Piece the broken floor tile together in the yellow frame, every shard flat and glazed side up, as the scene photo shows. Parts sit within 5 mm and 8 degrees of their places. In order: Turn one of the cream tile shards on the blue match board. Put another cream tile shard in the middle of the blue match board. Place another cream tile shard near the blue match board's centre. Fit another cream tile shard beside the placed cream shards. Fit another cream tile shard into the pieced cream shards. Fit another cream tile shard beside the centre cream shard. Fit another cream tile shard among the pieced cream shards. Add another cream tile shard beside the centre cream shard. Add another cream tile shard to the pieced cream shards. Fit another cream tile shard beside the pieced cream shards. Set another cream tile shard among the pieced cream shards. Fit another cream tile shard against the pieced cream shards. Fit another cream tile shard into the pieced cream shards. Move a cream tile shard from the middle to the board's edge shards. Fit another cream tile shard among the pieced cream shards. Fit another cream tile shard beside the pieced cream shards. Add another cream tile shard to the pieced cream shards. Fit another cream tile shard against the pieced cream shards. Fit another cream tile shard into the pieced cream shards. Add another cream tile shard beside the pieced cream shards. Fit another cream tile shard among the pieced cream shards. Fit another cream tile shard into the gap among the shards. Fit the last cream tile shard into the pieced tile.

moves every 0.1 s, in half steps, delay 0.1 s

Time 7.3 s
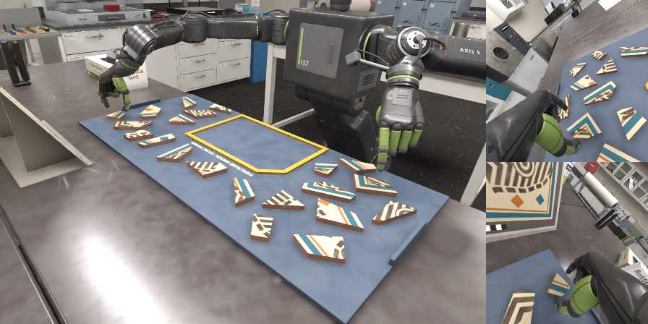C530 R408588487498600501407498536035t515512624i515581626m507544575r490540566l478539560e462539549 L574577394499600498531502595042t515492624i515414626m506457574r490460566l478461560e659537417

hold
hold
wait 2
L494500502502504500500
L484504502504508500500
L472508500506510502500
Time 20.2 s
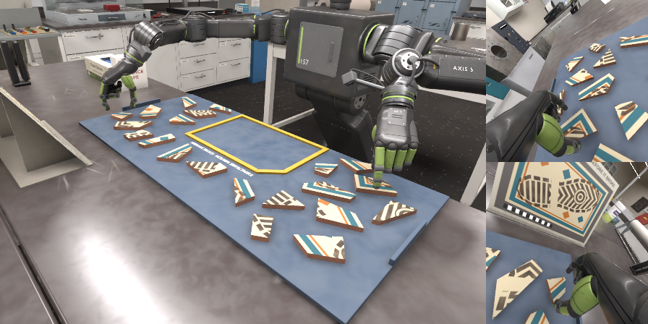C530 R411588487499600499403499476037t515511624i515582625m506543574r490540566l479539560e460542568 L574588394499600498531502595042t515492624i515414626m506457574r490460566l478461560e659543418

R506496502502588500500
R504496502502584500500e509490414
R504500502502572500500
R504498502502558500500
R504502504502540498500
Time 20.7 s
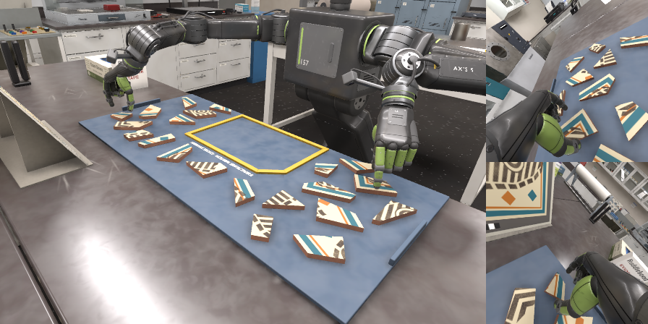C530 R412588487498600501413498549037t515511624i515582625m506543574r490540566l479539560e462540547 L574588394499600498531502595042t515492624i515414626m506457574r490460566l478461560e659543418

R502498504500524498500
R502498504500512500500
hold
hold
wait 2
L500502504
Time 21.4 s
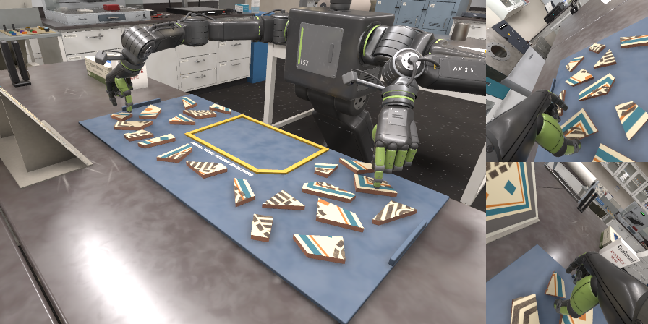C530 R412588487499600502422498563037t515511624i515582625m506543574r490540566l479539560e464540540 L574588394499600498531502595042t515492624i515414626m506457574r490460566l478461560e659544418

L500506504
L500508506
L500508506
L500508504502500500500
L500508504
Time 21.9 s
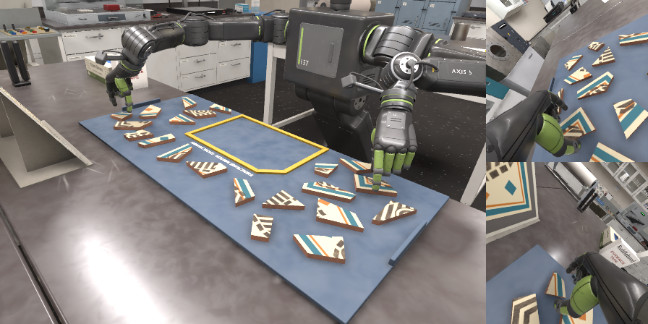C530 R412588487499600502422498563037t515511624i515582625m506543574r490540566l479539560e464540540 L574590394499600498531502595042t515492624i515414626m506457574r490460566l478461560e659544418

L500508504
L500508504
L500506502
L500504502
L502502502
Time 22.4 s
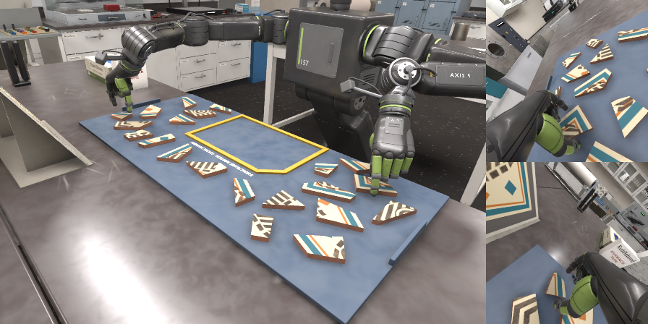C530 R412588487499600502422498563037t515511624i515582625m506543574r490540566l479539560e464540540 L574593395499600499531501595042t515492624i515414626m506457574r490460566l478461560e659543417

L502502502
L500502502
L500502502
L500502504
L500502504
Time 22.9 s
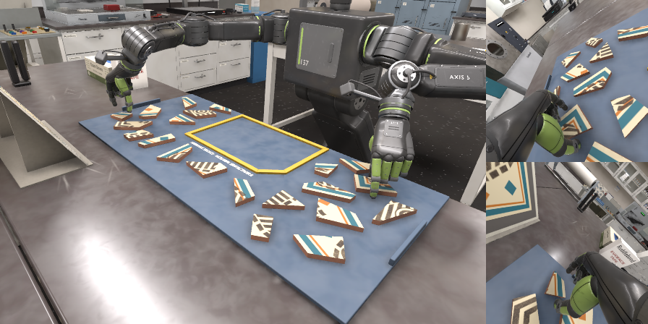C530 R412588487499600502422498563037t515511624i515582625m506543574r490540566l479539560e464540540 L574595394499600499531501595042t515492624i515414626m506457574r490460566l478461560e659543417

L500498502
hold
hold
Lt501500500
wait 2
L502496506498500500500t500490500i500508499
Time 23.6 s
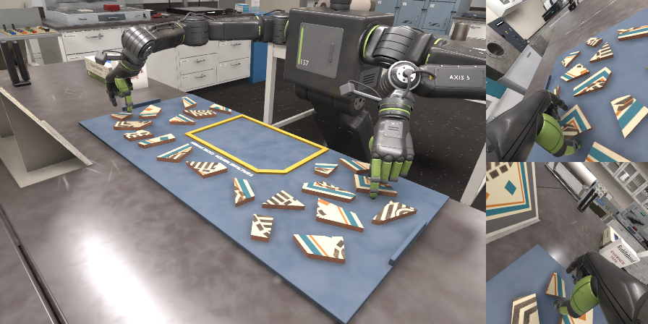C530 R412588487499600502422498563037t515511624i515582625m506543574r490540566l479539560e464540540 L574595394499600499531501595042t515493624i515414626m506457574r490460566l478461560e659543417

L502496508t500488500i500510499
Lt500489500i500511500
Lt500491500i500510500
Lt501500500i500503500
Lt501496499i501506499m500500498r500499498l500500498
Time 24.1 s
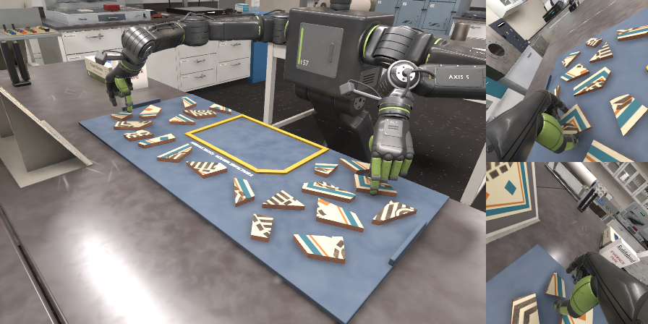C530 R412588487499600502422498563037t515511624i515582625m506543574r490540566l479539560e464540540 L574594395499600498531502595029t515483625i515423626m506457574r490460566l478461560e659544418

Lt501491498i502511498m500500497r500500497l501500497
Lt500490498i501510498m500500497r500500497
Lt500487498i501512498m500500497r500500497l501499497
L500494504m500500497r500500497
L500480504m500500497r500500497l501499498
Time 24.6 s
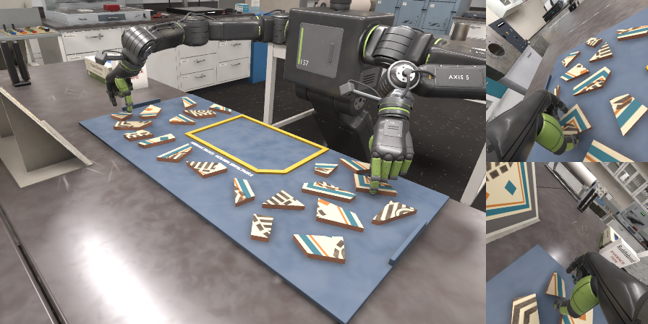C530 R412588487499600502422498563037t515511624i515582625m506543574r490540566l479539560e464540540 L574595395500600499531502595028t515484624i515424625m506456570r490460562l479460556e659544418

L500468504498500500500m500500497r500500497l500500498
L494466506
L484468508500502500500m500500497r500499497l500500498
L468472514500506500500
L454476522498508500500m500500497l500499498
